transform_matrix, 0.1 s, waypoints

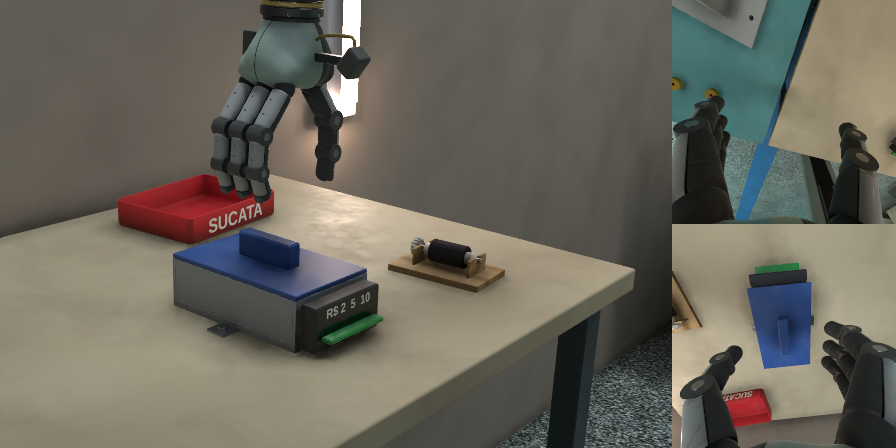R 510 -84 152, 1 5 -100, 26 96 5, 95, tips 0 -59 145, 23 53 146, 0 53 146, -23 53 146. L 591 320 160, 0 0 -100, 0 -100 0, 126, tips 0 76 145, 23 -74 147, 0 -74 147, -23 -74 147. Base. Camera 66 740 401, 40 -86 -31, -90 -43 3
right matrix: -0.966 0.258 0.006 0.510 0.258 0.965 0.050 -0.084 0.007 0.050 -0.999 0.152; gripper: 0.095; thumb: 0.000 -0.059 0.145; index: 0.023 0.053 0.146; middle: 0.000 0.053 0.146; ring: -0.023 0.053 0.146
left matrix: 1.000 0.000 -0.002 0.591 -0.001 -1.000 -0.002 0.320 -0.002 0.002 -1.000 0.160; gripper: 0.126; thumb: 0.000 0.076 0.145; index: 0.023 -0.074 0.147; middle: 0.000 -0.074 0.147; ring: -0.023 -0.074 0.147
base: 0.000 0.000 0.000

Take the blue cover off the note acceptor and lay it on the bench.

right matrix: -0.966 0.259 0.004 0.510 0.259 0.964 0.053 -0.084 0.010 0.052 -0.999 0.144; gripper: 0.080; thumb: 0.000 -0.052 0.145; index: 0.023 0.043 0.146; middle: 0.000 0.043 0.146; ring: -0.023 0.043 0.146
left matrix: 1.000 0.000 -0.001 0.591 0.000 -1.000 -0.001 0.320 -0.001 0.001 -1.000 0.160
